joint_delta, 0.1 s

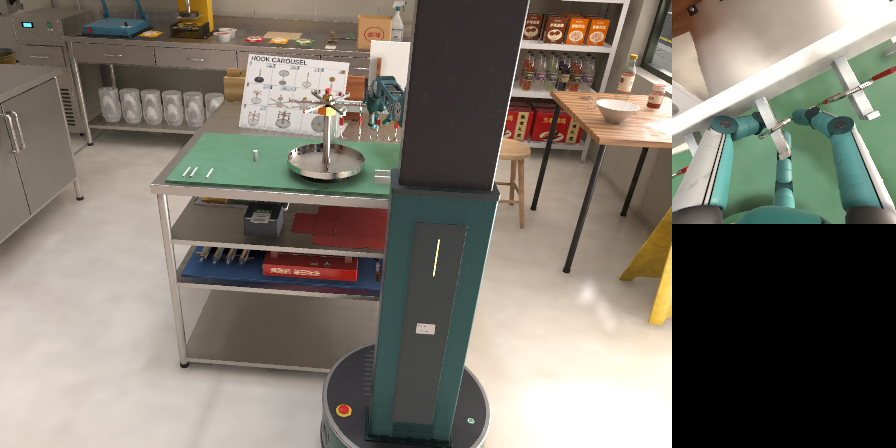R joints -16 28 70 0 -34 155, 680 136 916, 48 -14 -86, -76 -56 -33, 24, tips 0 -20 152, 17 10 152, -18 10 152. Torso joints 745. Base. Camera -1245 185 1558, 87 4 -49, 7 -100 4

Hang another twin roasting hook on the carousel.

R501500500502500498495t500501499i497498499m502499499 B500500500
